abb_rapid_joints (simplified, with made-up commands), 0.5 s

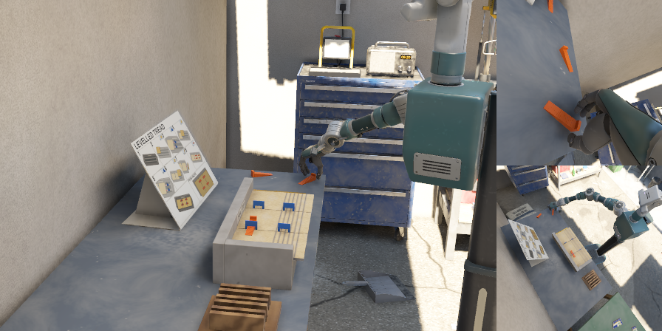R joints 59 61 -86 49 -122 24 -153, 599 -605 26, 1 -27 -96, 96 -27 9, 39, tips 15 19 124, 24 73 125, 6 73 125, -10 40 66, -22 39 60. Torso joints 755. Base. Camera -201 1485 809, 43 -84 -32, -89 -46 1
MoveAbsJ [58.6,60.6,-86.1,49.2,-122.0,23.8,-153.2], v10, fine, tool0;
g_MoveTo 39.2;
Set_thumb [14.9,18.9,124.0];
Set_index [23.8,72.9,125.2];
Set_middle [6.1,73.2,125.5];
Set_ring [-10.0,40.2,65.8];
Set_little [-21.6,39.0,59.5];
Set_torso [754.9];
Set_base [0.0,0.0,0.0];

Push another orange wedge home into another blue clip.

MoveAbsJ [57.7,59.6,-86.2,47.7,-122.2,22.5,-153.0], v20, fine, tool0;
g_MoveTo 24.4;
Set_thumb [15.0,25.7,124.0];
Set_index [23.8,64.8,125.2];
Set_middle [6.1,63.4,125.5];
Set_ring [-10.1,39.9,65.5];
Set_little [-20.9,39.2,59.0];
Set_base [-0.1,0.1,0.0];
